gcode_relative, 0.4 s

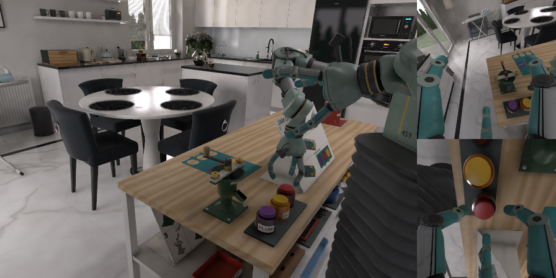R 366 -188 118, 2 -1 -100, 34 -94 1, 72, tips 0 -44 147, 38 22 147, -38 22 147. L 484 33 438, 67 -65 -36, -61 -76 25, 142, tips 0 82 147, 71 -41 147, -71 -41 147. Base. Camera 713 624 566, -9 -93 -36, -100 8 3

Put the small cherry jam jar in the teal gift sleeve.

T1 G91 G1 X-1.7 Y2.4 Z-4.8 A0.0 B0.5 C0.1 S71.9
T2 G91 G1 X-0.4 Y-0.1 Z0.1
